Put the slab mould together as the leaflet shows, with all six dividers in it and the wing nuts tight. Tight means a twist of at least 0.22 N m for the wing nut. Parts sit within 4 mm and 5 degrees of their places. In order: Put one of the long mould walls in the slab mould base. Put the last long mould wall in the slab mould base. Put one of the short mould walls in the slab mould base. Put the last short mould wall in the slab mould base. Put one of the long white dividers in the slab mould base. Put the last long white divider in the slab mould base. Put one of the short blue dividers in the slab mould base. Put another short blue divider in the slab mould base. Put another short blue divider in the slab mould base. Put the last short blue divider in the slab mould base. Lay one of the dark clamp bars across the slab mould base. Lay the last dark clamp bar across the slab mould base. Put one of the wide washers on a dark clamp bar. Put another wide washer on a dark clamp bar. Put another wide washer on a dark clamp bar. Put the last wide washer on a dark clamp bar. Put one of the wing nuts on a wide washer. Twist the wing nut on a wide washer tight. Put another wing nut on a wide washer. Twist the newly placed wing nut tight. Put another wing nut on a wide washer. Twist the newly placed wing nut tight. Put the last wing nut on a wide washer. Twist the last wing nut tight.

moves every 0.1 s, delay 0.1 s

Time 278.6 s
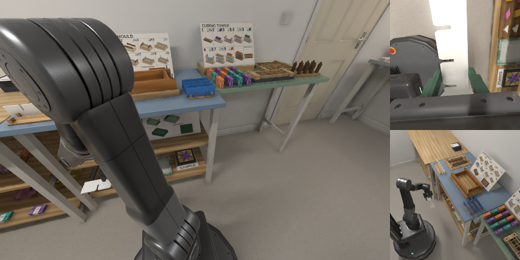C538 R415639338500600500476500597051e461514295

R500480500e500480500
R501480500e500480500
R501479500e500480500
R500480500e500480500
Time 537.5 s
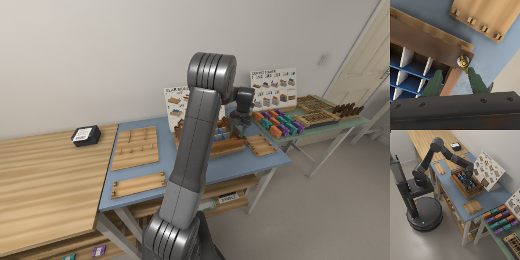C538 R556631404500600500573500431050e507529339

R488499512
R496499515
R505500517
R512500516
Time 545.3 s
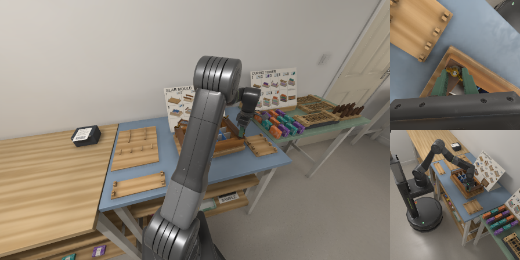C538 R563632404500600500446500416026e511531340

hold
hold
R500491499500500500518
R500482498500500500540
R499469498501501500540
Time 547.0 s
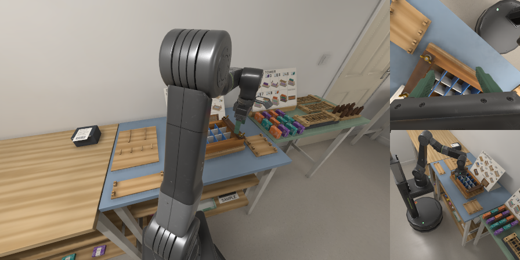C538 R550605386500600500446500416080e497516316

hold
hold
hold
hold
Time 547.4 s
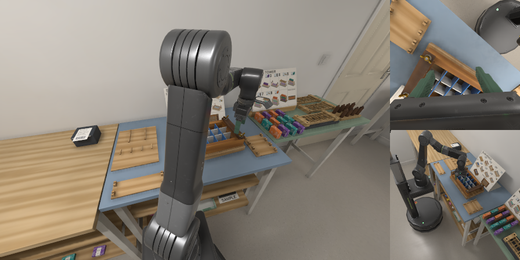C538 R551605386500600500446500416080e497516316

hold
hold
hold
hold
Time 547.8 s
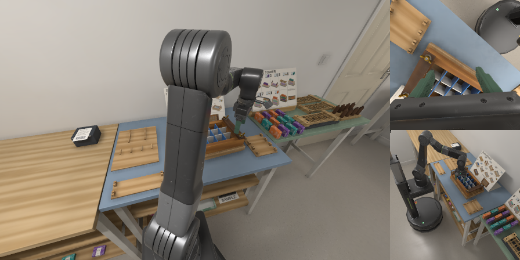C538 R551605386500600500446500416080e497516316

done
